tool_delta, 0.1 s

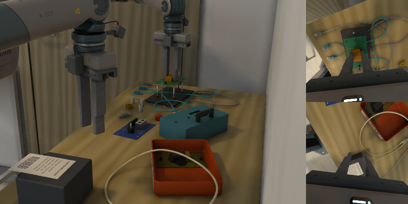R -128 324 749, -1 100 0, 67 1 -74, 42. L 74 382 1344, 0 100 0, 89 0 -45, 26. Base. Camera 466, 1 34 94, 100 -2 0

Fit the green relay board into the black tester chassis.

R500500500 L500500501500500500495 B500500500
